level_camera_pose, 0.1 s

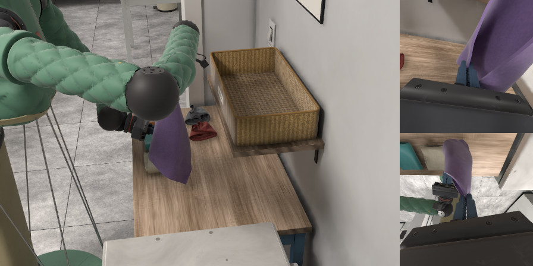R -125 720 1423, -30 95 -11, 38 2 -92, 4. L -142 897 1482, 95 30 -6, -6 -4 -100, 3. Base. Camera 1871, -2 52 86, 100 3 0
R469680606470595489538502408004 L465724621595530494494496400003 B500500500

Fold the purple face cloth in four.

R469680603472595489546503411000 L464722621593535488487501401005
